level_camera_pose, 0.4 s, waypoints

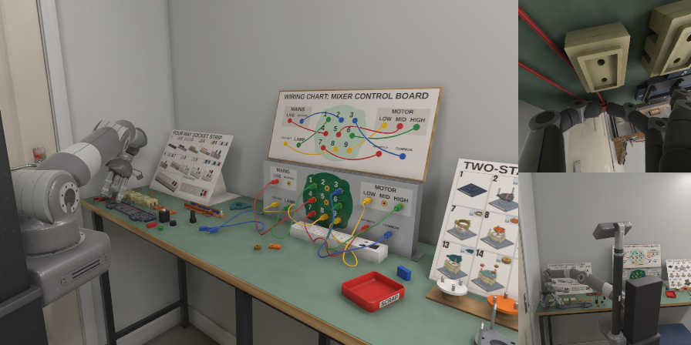R -639 404 1353, -36 82 -44, 54 -20 -81, 5, tips 0 -16 159, 30 113 167, 0 12 160, -30 113 167. Base. Camera 416, 0 22 98, 100 1 0
R340601588464582456554480419005t500500500i500500500m500500500r500500500 B500500500

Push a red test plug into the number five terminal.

R340598588465582456554480419000t500515491i500487508m500477487r500487508
